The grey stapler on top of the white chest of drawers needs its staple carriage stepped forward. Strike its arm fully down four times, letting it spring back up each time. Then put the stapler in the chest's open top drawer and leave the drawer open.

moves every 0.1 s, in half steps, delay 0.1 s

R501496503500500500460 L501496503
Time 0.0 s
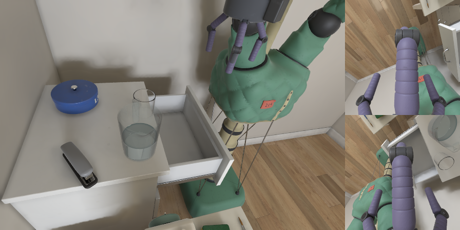C541 R538543350500600500404500473102e546452432 L634561334500600500404500473102e668463406

R484500497500498500460
R454504486500494500460
R423516472500490500500 L501498503
R402530465500486500500
R393544461499482502460
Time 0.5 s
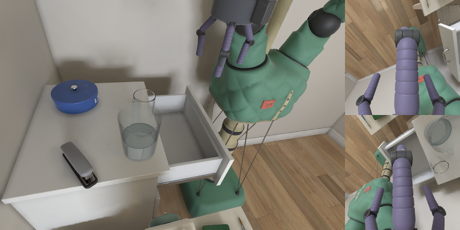C541 R528546346501600501405501468078e544453426 L634561334500600500404500473102e668463406

R388552461499478502460
R390556462499474502460
R390560462499474502462
R392564462498472504500
R393566461498472504500
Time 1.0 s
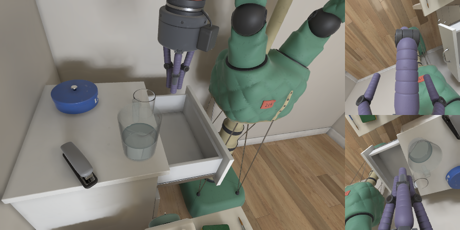C541 R505558337501600501412501452002e536460410 L634561334500600500404500473102e668463406

R395566461497472503500
R395568461497472501500
R396570462499474502500
R396572462499476502500
R398574463499478502500
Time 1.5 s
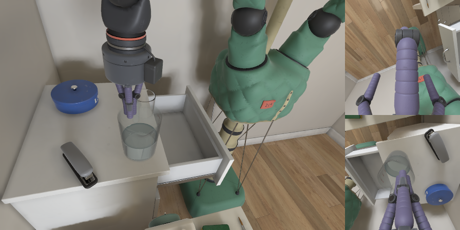C541 R482573328501600501423501436002e525474395 L633561334500600500404500473102e668463406

R400576464499480502500
R405580466498484504500
R412584467
R428582474
R447576481
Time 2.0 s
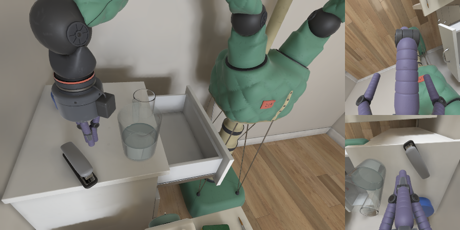C541 R463590321500600501429501429002e513494384 L633561334500600500404500473102e668463406

R469554491
R486528496
R497508501
hold
hold
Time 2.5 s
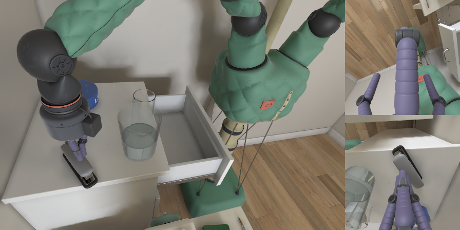C541 R458598319499600500430500429002e511501381 L634561334500600500404500473102e669463406

hold
hold
hold
R503494503
R504492506
hold
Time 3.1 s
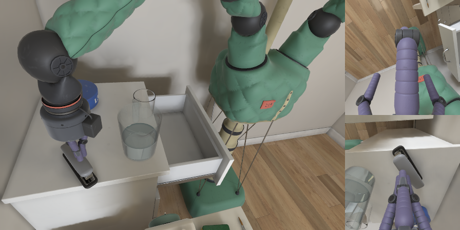C541 R459598319499600500430500429002e511501381 L634561334500600500404500473102e668463406

hold
hold
R499514502
R497538501499500497500
R501570498
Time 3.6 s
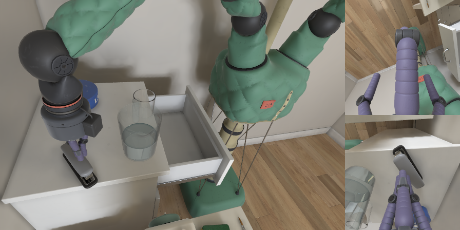C541 R459600320500600500430500429002e510503381 L634561334500600500404500473102e668463406

R503586497
R508568497
R506530501
R499476506
R498442510500500500500
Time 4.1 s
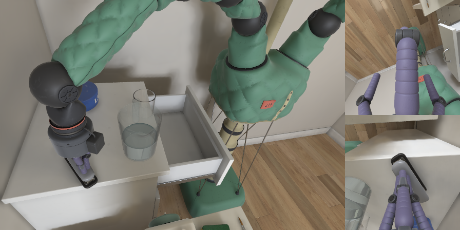C541 R459610319500600499430500429002e509509379 L634561334500600500404500473102e668463406

R498438510
R502462505
R506518501
R506560496
R505562498
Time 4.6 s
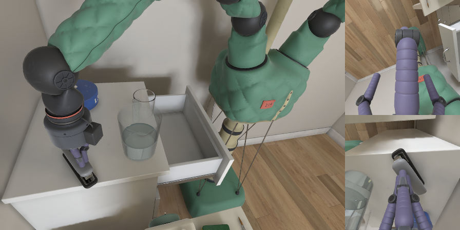C541 R459607319501600500429500429002e509508379 L634561334500600500404500473102e668463406

R502530501
R497474507
R495442511 L500496504
R495438511
R499462506
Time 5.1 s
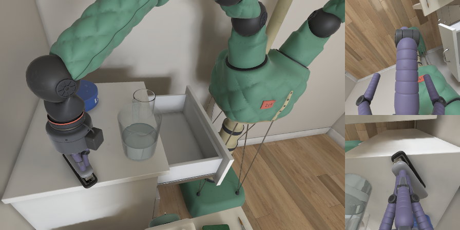C541 R458605319500600500429500429002e510505380 L633561334500600500404500473102e668463406

R506518501
R508560497
R508562497
R502530501
R497474507
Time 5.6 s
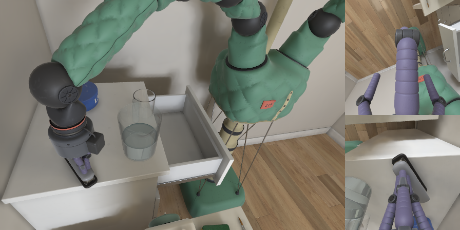C541 R459610318500600500429500429002e509509379 L634561334500600500404500473102e669463406

R496442509
R496438509
R499462506
R505518502
R507560499
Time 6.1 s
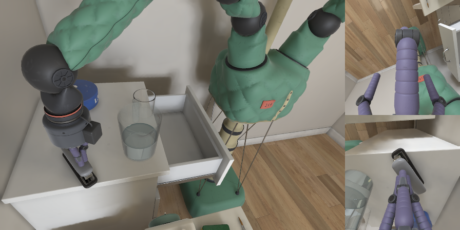C541 R458604319500600500429500429002e510505380 L634561334500600500404500473102e668463406

R507562499
hold
hold
hold
hold
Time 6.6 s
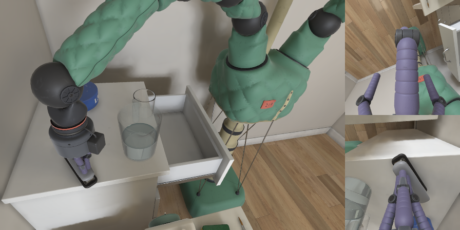C541 R459610319500600500429500429002e509510379 L634561334500600500404500473102e668463406

hold
R498474505500500500540
R491440511500500500540
R471426526500500500540
R452436540498500499540
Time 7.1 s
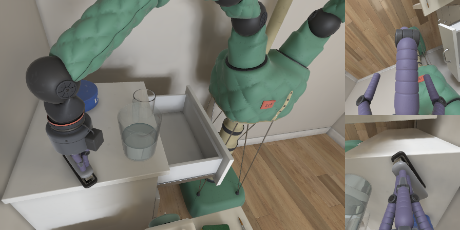C541 R457604320500600500429500429002e509506380 L633561334500600500404500473102e668463406

R447476544498500499540
R452510538500500500540
R470522522500500500540 L501498503
R486514511500500500540
R498500505500500500532
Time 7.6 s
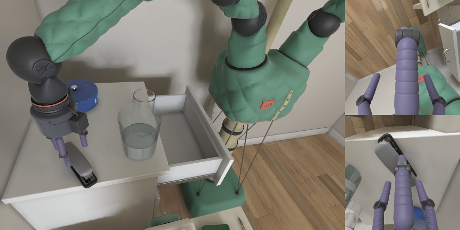C541 R448604326501600500429500429074e506508383 L633561334500600500404500473102e669463406

hold
hold
hold
hold
hold
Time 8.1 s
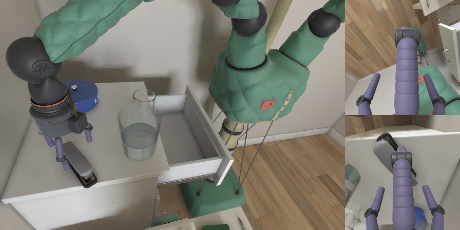C541 R448604326501600500429501429091e506508383 L634561334500600500404500473102e669463406

R499520502499500502500
R498542504499502502500
R500558504
R498556504499502502460
R501542503499500502460
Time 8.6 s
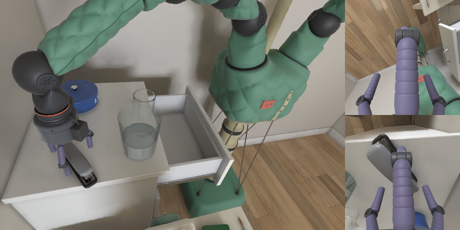C541 R448613326500600500429500430092e505513382 L634561334500600500404500473102e669463406

R501528503499500502460
R501514503
R503506503500500500460
R503500503500500500460
R501496503500500500460
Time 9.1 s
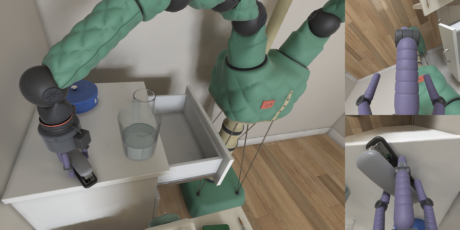C541 R448617326500600500429500430052e504516381 L634561334500600500404500473102e669463406

R501494503500500500460
R501494503500500500490
R501494503500500500490
R501492503500500500490
R501484503
R503468503
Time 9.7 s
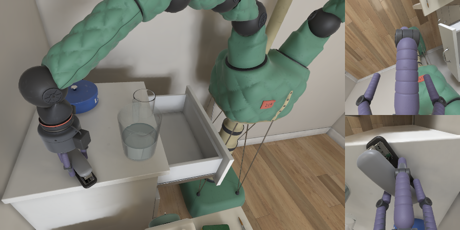C541 R448617326500600500429500430050e504516381 L633561334500600500404500473102e669463406

R503440503
R503422503
R503434503
R503460503
R503484503500500500500
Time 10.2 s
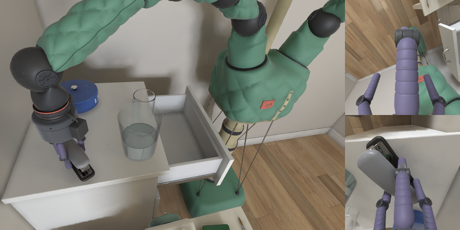C541 R448606326500600500429500430049e505509383 L634561334500600500404500473102e669463406

hold
hold
hold
R507464508
R514432513
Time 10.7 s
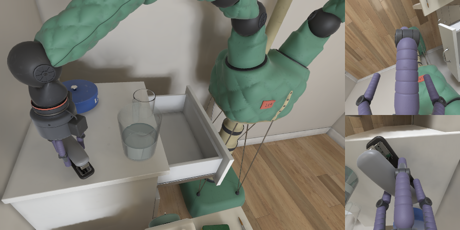C541 R448606326500600500429500430049e506508383 L633561334500600500404500473102e669463406

R528400521
R543386532500502500500
R559384544500504500500
R572386554501508498500
R583398564501512498500
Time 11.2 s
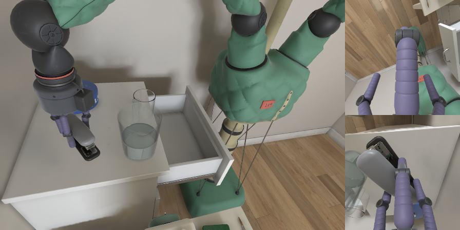C541 R455586331499600500428499431049e513487392 L634561334500600500404500473102e669463406

R593410570501516498500
R601428578501518498500
R606442582501520498500
R610460587501520498500
R614474588501522498500
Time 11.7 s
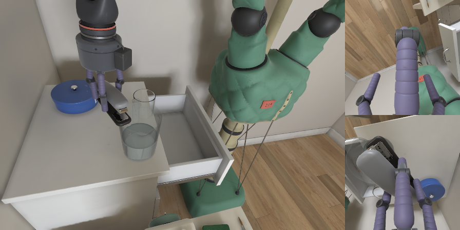C541 R475570346499600499420498440049e527466408 L634561334500600500404500473102e668463406

R615494591501522498500
R611510594501522498500
R605528593501522498500
R600544591501522498500
R591562589501522498500
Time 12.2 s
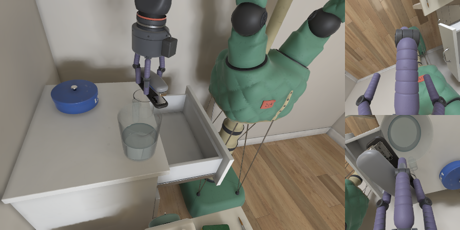C541 R497572364499600499412499453049e540457422 L634561334500600500404500473102e668463406

R582578585501522498500
R569590581501520498500
R560600575501518498500
R550608569500516500500
R542616563500514500500
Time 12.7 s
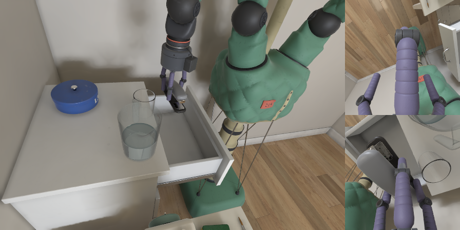C541 R513590380500600500406500467049e541460423 L634561334500600500404500473102e668463406

R536620558500510500500
R529624552500506500500
R523626546
R519628541
R515630535
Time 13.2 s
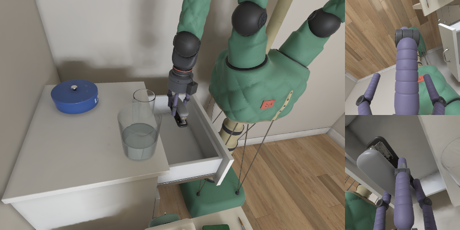C541 R519617391500600500404500473049e532476415 L633561334500600500404500473102e668463406

R512632532
R510632526
R506628520
R504614515
R502598510e497602492
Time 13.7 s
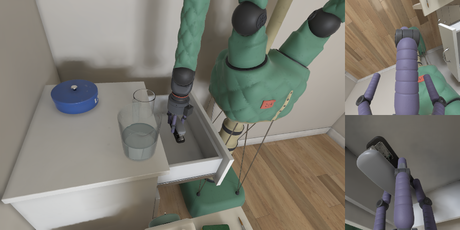C541 R521646396501600500404500473049e530502413 L634561334500600500404500473102e668463406

R501574507e493580490
R500552504
R499528502
R499510502
hold
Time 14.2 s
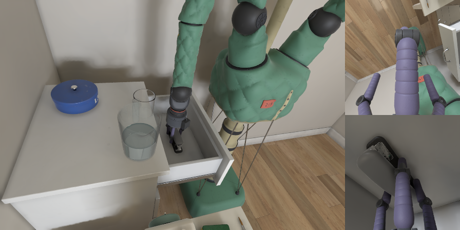C541 R521659397500600500404500473049e529512412 L634561334500600500404500473102e668463406

hold
hold
hold
R499504502498500499526
hold
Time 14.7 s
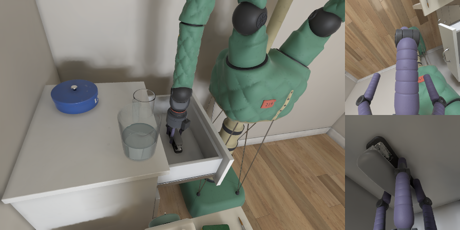C541 R521659397500600501404500473049e529512412 L634561334500600500404500473102e668463406

hold
hold
hold
hold
hold
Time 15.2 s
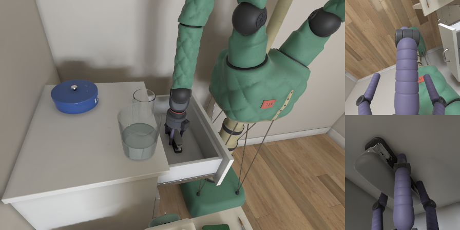C541 R521660397500600500404500473076e528513412 L633561334500600500404500473102e668463406

hold
R501480503
R501456503
R500424500
R502400501
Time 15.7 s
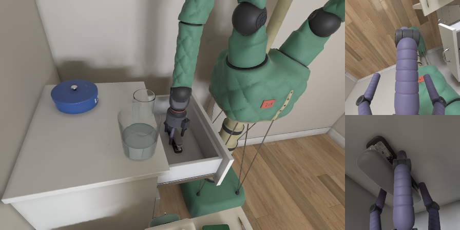C541 R521656397500600500404500473076e529508412 L633561334500600500404500473102e668463406

R503386503
R503380503
R503378503
R501376503
R503384503
